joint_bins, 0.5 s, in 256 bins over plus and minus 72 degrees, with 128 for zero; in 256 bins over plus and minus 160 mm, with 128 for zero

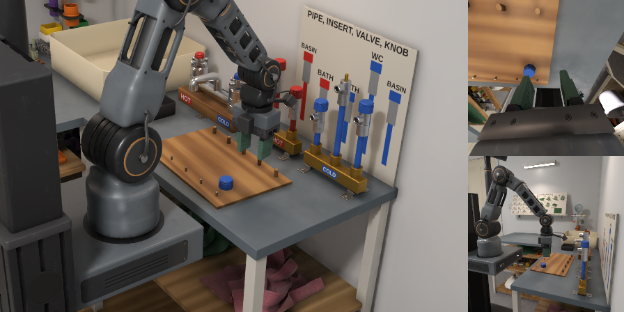R joints -7 17 123 0 40 -6, 426 45 882, 0 0 -100, 22 -98 0, 47. Torso joints 450. Base. Camera -546 -1057 1667, 56 67 -48, 79 -62 5

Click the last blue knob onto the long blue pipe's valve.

114 137 139 129 107 137 127 128 128 128 128
